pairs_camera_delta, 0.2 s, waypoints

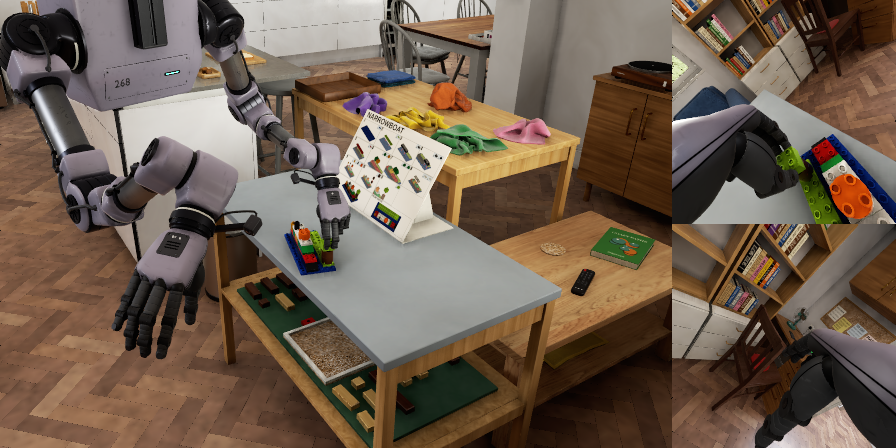R -225 149 853, -17 96 22, -18 19 -96, 96, tips 15 -12 123, 26 105 124, 5 106 125, -16 106 122, -40 102 103. L -23 45 1631, -1 89 46, -26 -45 86, 26, tips 15 -26 124, 22 -67 125, 5 -67 125, -12 -42 56, -28 -39 51. Base. Camera 869, 1 -89 -46

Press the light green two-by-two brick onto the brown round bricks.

R: position x=+0 y=+0 z=+0 thumb thumb_x=+0 thumb_y=+0 thumb_z=+0 index index_x=+0 index_y=+0 index_z=+0 ring ring_x=+0 ring_y=+0 ring_z=+0 | L: position x=+1 y=+6 z=+4 grip=-15 thumb thumb_x=+4 thumb_y=-30 thumb_z=-11 index index_x=-1 index_y=+15 index_z=-5 middle middle_x=+0 middle_y=+14 middle_z=-6 ring ring_x=+0 ring_y=+1 ring_z=+1 little little_x=+0 little_y=+0 little_z=+0 | base forward=+0 left=+0 turn_left=+0.0
